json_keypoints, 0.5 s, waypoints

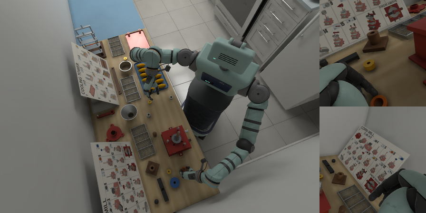R 457 -227 296, 9 44 -89, 99 -15 2, 21, tips 12 16 105, 12 63 106, 5 36 62. L 657 105 12, -24 -35 -91, -81 59 0, 16, tips 14 -19 105, 13 -57 105, 5 -37 63. Base. Camera 743 21 1047, -31 -24 -92, -55 83 -3
{"right": {"points": [446.1, -279.2, 403.0, 436.3, -223.5, 295.2, 476.9, -229.7, 296.1], "thumb": [12.4, 15.9, 104.5], "index": [12.4, 62.6, 105.9], "middle": [5.5, 36.4, 62.4]}, "left": {"points": [686.4, 146.0, 121.1, 642.7, 115.0, 12.2, 671.7, 94.1, 12.4], "thumb": [13.6, -18.6, 104.5], "index": [12.5, -57.3, 105.1], "middle": [5.4, -36.7, 62.6]}, "base": [0.0, 0.0, 0.000]}

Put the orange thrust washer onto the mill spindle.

{"right": {"points": [445.8, -279.8, 403.2, 436.1, -223.8, 295.5, 476.9, -230.1, 296.5], "thumb": [12.3, 15.2, 104.5], "middle": [5.4, 36.7, 61.8]}, "left": {"points": [686.9, 146.6, 120.5, 649.7, 111.3, 11.6, 665.9, 99.5, 11.7], "thumb": [12.7, -25.6, 103.5], "index": [13.1, -50.7, 103.9], "middle": [4.9, -36.7, 61.7]}, "base": [-0.5, -0.3, 0.000]}
